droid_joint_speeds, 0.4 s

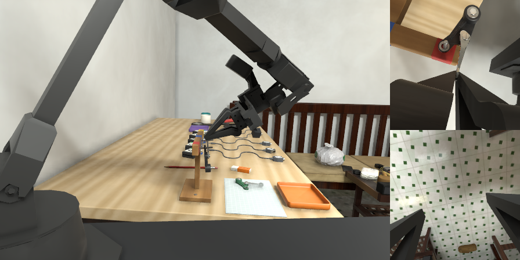R joints -1 -6 101 2 82 3, 397 -469 253, 5 4 -100, 7 100 4, 66. L joints 61 30 86 -34 111 147, 317 227 171, 14 83 -54, -99 13 -6, 1. Camera -215 302 278, 98 -8 -18, -8 -100 2

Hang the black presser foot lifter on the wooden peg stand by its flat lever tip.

[0.00, 0.00, 0.00, 0.00, 0.00, 0.00, 0.00, 0.00, 0.01, 0.00, 0.00, 0.00, 0.01, 0.65]
